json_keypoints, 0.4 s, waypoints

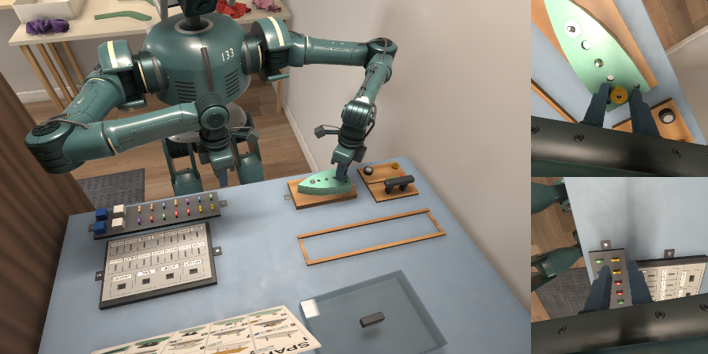R 359 -41 152, -1 -1 -100, 100 0 -1, 23. L 394 304 74, 0 0 -100, -59 80 0, 29. Base. Camera 893 -123 743, -63 24 -74, 35 94 0
{"right": {"points": [360.1, -40.8, 272.0, 338.0, -41.5, 152.2, 380.7, -41.5, 151.9]}, "left": {"points": [394.4, 303.7, 193.9, 379.7, 323.5, 74.0, 408.5, 284.4, 73.8]}, "base": [0.0, 0.0, 0.000]}

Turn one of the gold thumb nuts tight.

{"right": {"points": [360.2, -41.0, 271.7, 338.1, -41.6, 151.8, 380.8, -41.6, 151.5]}, "left": {"points": [394.6, 304.0, 192.9, 370.0, 305.0, 73.0, 418.5, 302.9, 72.9]}, "base": [0.1, 0.1, 0.000]}
